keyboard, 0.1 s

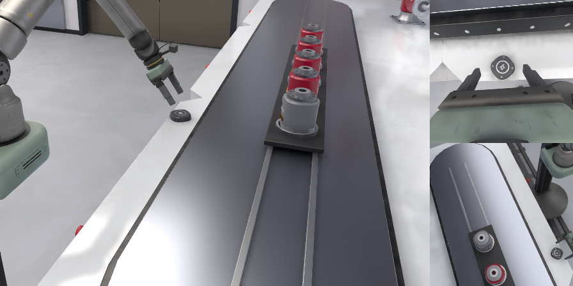R -100 602 1473, 54 84 -10, -18 0 -98, 96. Base. Camera 1451, 3 47 88, 100 -6 0

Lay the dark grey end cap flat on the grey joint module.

> d2 f3 s1
